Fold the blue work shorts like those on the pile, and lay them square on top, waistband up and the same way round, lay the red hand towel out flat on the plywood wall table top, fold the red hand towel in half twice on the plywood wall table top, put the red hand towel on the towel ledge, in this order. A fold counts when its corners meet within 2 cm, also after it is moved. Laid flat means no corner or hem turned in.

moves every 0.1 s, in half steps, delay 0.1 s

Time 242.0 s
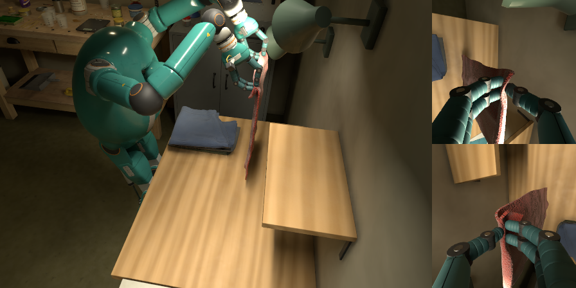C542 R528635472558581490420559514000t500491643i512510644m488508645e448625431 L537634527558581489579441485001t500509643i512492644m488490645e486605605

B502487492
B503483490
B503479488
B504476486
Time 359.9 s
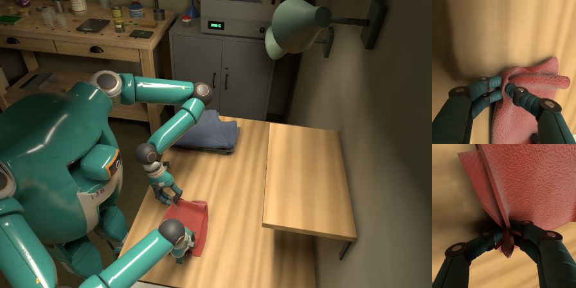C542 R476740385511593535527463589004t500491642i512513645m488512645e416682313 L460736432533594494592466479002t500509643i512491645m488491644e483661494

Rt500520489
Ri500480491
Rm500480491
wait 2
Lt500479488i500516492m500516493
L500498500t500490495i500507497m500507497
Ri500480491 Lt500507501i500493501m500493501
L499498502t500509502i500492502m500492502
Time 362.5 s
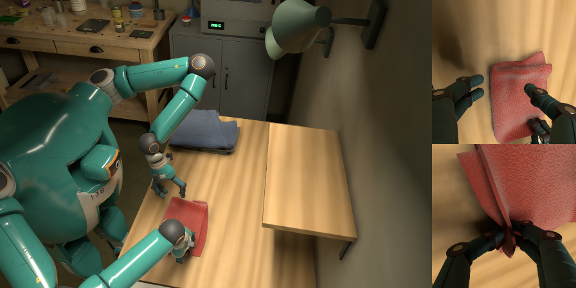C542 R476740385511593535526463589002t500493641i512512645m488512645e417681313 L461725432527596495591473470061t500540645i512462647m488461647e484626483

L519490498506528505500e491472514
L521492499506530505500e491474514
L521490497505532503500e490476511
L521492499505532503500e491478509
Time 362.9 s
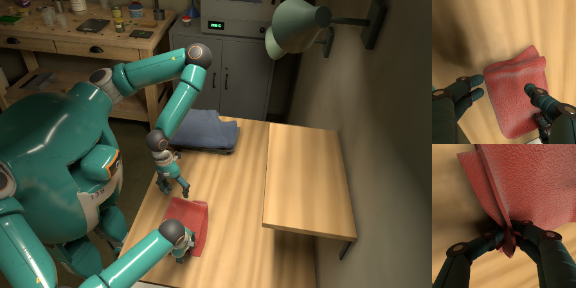C542 R476739385511593535526463589002t500493641i512512645m488512645e417681313 L466723431522597494583478448061t500540645i512462647m488461647e481618486

L521494497505532503500
L521496497507532503500
L521496497507532503500
L521496497505532504500
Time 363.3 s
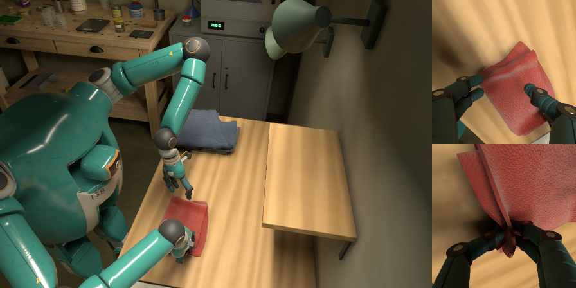C542 R476739385511593535526463589002t500493641i512512645m488512645e417681313 L469721431518598494570483431061t500540645i512462647m488461647e480615487

L521496499505532504500
L521498499505532503500e494486495
L520498496505532503500
L520498496507532503500
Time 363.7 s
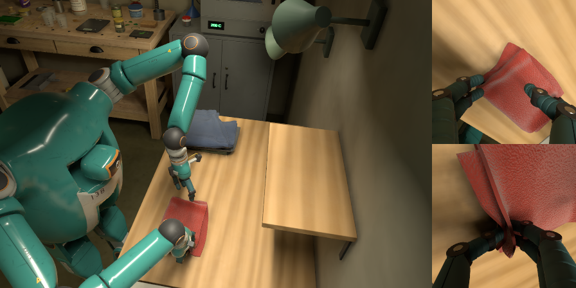C542 R476739385511593535526463589002t500493641i512512645m488512645e417681313 L474721431513599495552488415061t500540645i512462647m488461647e479612487

L521500499507532503500
L521500499505532503500
L519500498505532504500
L519502498505532504500
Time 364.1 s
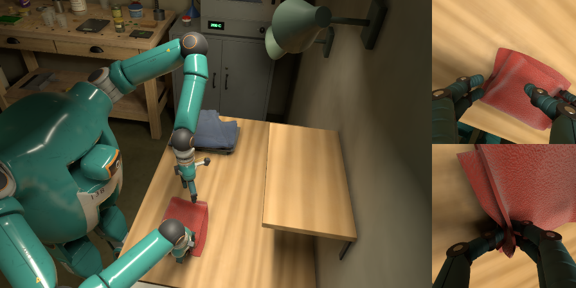C542 R476739385511593535526463589002t500493641i512512645m488512645e416681313 L478720430509600497527495404061t500540645i512462647m488461647e478611487

L519504498503532504500
L518504500502530505500
L518504500502530505500
L516504499503528504500
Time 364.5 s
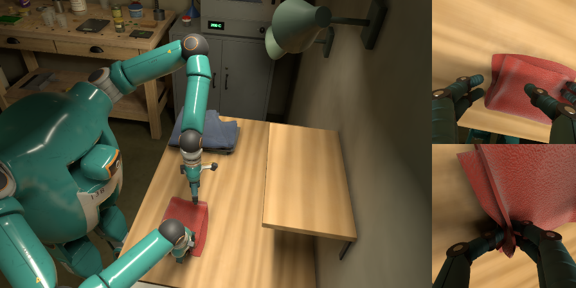C542 R476739385511593535526463589002t500493641i512512645m488512645e416681313 L481721430504600498507498400061t500540645i512462647m488461647e479613487

L513506500501526503500
L511506501501522503500
L509504500501516503500e502502496
L507502499501510503500
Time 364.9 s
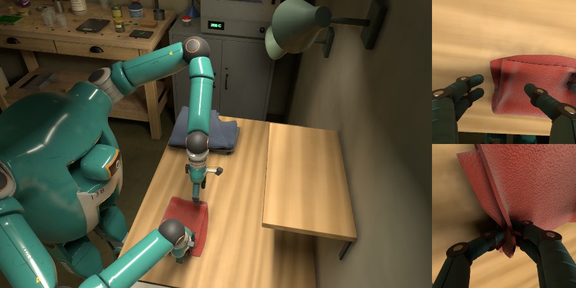C542 R476739385511593535526463589002t500493641i512512645m488512645e416681313 L484722430501600499487499401061t500540645i512462647m488461647e480615488

hold
L500502500500502500500
hold
L500500500
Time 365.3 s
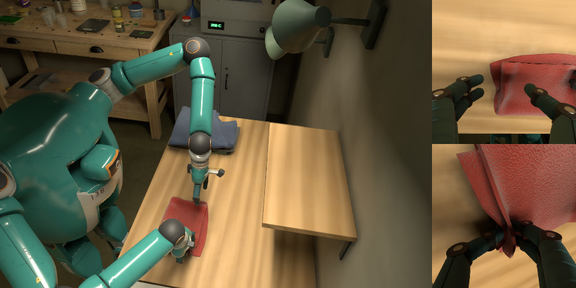C542 R476739385511593535526463589002t500493641i512512645m488512645e417681313 L485722430500600499482499402061t500540645i512462647m488461647e480616487

L501500498t500495500i500505500m500505500
L504506497
L504512495t500495500i500505500m500505500
L505516494502500501500t500499500i500501500m500501500
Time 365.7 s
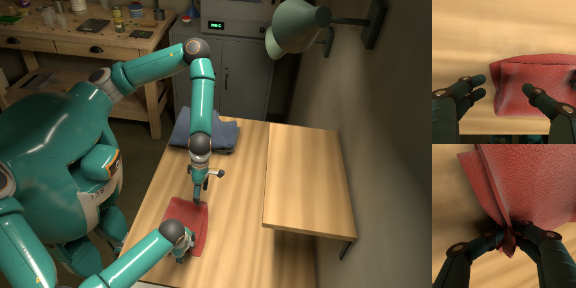C542 R476739385511593535526463589002t500493641i512512645m488512645e417681313 L485723429500600499482499402054t500536645i512465647m488465647e480616487

L506518492t500492499i500506499m500507499
L506520492t500499500i500501500m500501500
L503520495t500491498i500507499m500507499
L503520495501500498500t500501500i500500501m500500501
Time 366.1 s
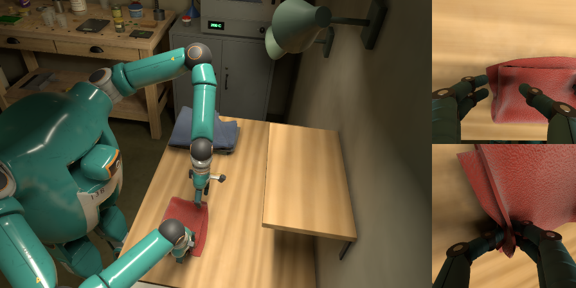C542 R476739385511593535526463589002t500493641i512512645m488512645e417681313 L486727428499600500482500402046t500531645i512469646m488469646e482619484

L504520495
L503522499m500498500
L500522500
L500522500
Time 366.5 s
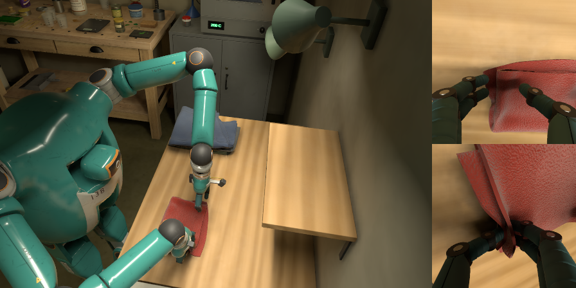C542 R476739385511593535526463589002t500493641i512512645m488512645e417681313 L487731427500600501482501402046t500532645i512469647m488469647e483622482

L502520501499500502500
L500516500497500501500
L500510500
L500506500
